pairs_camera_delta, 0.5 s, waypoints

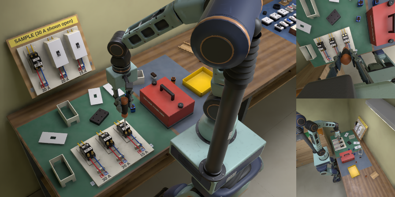R -92 23 1232, -1 70 71, 81 -41 41, 32. Base. Camera 1920, 1 -70 -71

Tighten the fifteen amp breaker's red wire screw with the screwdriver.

position x=+4 y=-3 z=+3 rotation rx=+0.5 ry=-47.4 rz=-48.0 grip=-32 | base forward=+0 left=+0 turn_left=+0.0
